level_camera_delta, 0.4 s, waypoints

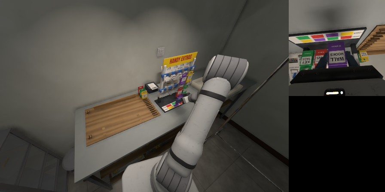R 317 588 622, -34 70 62, -88 -1 -48, 57. Base. Head -14 41. Camera 715, 0 66 75, 100 0 0

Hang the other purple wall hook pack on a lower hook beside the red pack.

R495506541500500499496 B500500500 E500500
